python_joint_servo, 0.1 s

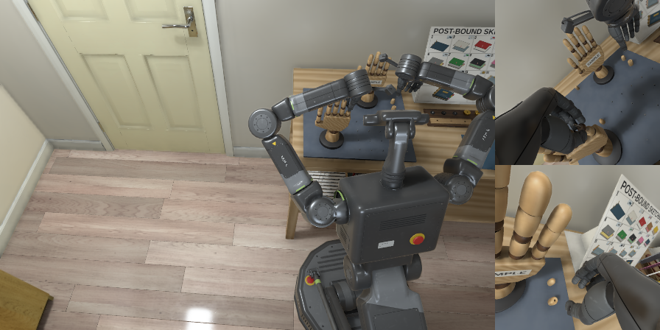R joints 149 41 -103 101 -97 108 -76, 578 -252 907, 1 0 -100, 60 -80 0, 28, tips 15 25 125, 21 68 125, 4 68 126, -13 69 122, -28 72 109. L joints 144 26 -69 107 94 -97 64, 465 17 994, 0 0 -100, -93 36 0, 8, tips 14 -34 125, 21 -59 127, 4 -56 125, -13 -73 122, -28 -75 109. Torso joints 63. Base. Camera -347 490 1917, 56 -6 -83, -16 -99 -4
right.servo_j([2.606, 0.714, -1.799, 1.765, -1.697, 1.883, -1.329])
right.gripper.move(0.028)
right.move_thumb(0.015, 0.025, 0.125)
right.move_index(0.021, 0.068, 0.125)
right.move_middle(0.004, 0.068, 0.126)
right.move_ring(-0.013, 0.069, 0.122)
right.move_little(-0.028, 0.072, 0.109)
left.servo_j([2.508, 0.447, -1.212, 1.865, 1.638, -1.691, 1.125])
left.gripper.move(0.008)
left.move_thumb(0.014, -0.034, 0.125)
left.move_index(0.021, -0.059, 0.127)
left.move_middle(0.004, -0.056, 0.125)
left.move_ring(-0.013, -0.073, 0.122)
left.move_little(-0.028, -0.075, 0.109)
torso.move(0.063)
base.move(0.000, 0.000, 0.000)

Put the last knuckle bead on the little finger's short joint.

right.gripper.move(0.029)
right.move_thumb(0.015, 0.024, 0.125)
right.move_middle(0.004, 0.068, 0.125)
left.servo_j([2.482, 0.457, -1.221, 1.913, 1.618, -1.675, 1.154])
left.gripper.move(0.000)
left.move_thumb(0.013, -0.040, 0.123)
left.move_index(0.021, -0.055, 0.126)
left.move_middle(0.004, -0.053, 0.124)
